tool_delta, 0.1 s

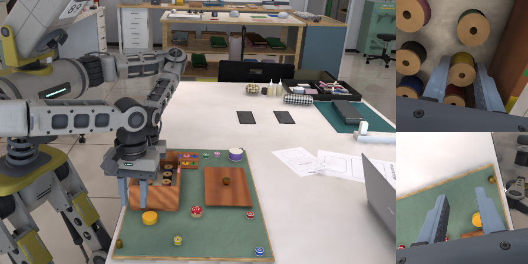R -131 490 705, 0 100 0, -99 0 13, 34. L -144 643 1075, 0 100 0, -100 0 0, 29. Base. Camera 693, 1 41 91, 100 -3 0

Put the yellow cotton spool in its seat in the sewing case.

R500500500500500500500 L500500503500500500494
